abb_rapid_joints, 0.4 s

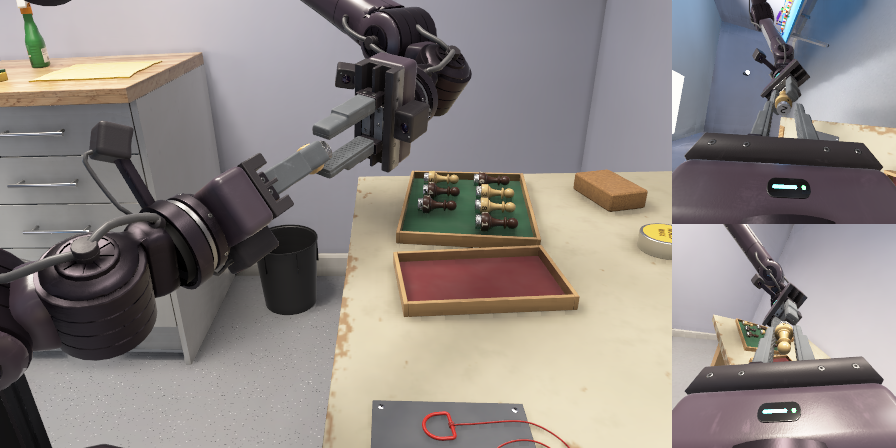R joints 67 7 -102 75 19 32 -140, 443 284 193, -13 98 14, 84 3 54, 26. L joints 32 91 -56 95 -11 76 153, 438 322 197, 14 -98 -13, -16 11 -98, 31. Torso joints 691. Camera 803 -10 350, -67 61 -43, 69 72 -5
T_ROB_R: MoveAbsJ [66.9,7.0,-102.2,74.8,19.0,31.6,-140.0], vmax, fine, tool0;
T_ROB_R: g_MoveTo 25.7;
T_ROB_L: MoveAbsJ [31.8,91.4,-56.2,94.6,-11.5,75.9,153.1], vmax, fine, tool0;
T_ROB_L: g_MoveTo 30.7;
Set_torso [690.7];

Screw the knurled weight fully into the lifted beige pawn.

T_ROB_R: MoveAbsJ [68.7,6.0,-105.5,73.8,23.4,31.4,-151.0], vmax, fine, tool0;
T_ROB_R: g_MoveTo 0.0;
T_ROB_L: MoveAbsJ [32.0,91.9,-57.0,95.1,-9.5,75.5,162.5], vmax, fine, tool0;
T_ROB_L: g_MoveTo 12.7;
